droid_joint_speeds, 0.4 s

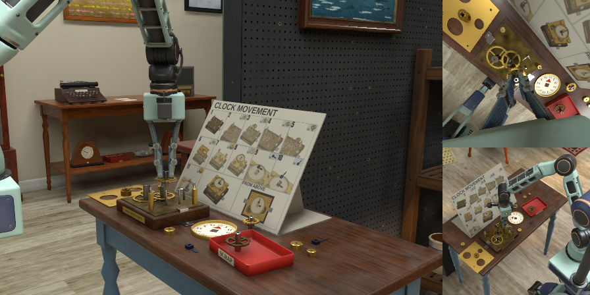R joints 19 40 50 108 -40 50 -14, 475 150 126, 1 0 -100, 90 -43 1, 12. Torso joints 330. Base. Camera -32 -847 395, 55 81 -19, 83 -56 1

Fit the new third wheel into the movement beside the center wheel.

[-0.01, 0.01, -0.02, 0.01, -0.02, -0.03, 0.01, 0.94, 0.000, 0.000, 0.000, 0.000]
